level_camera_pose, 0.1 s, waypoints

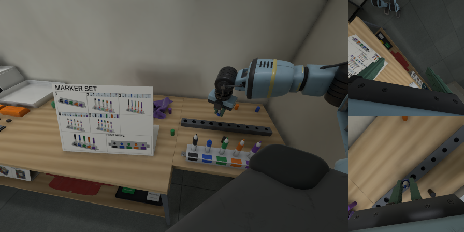R 226 426 493, 16 96 22, 79 1 -62, 19. L -502 35 29, 0 100 0, -86 0 -51, 110. Base. Head -31 42. Camera 526, 0 67 74, 100 0 0
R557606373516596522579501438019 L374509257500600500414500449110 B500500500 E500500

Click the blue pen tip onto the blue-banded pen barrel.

R551603361517597520575500434000 E501500
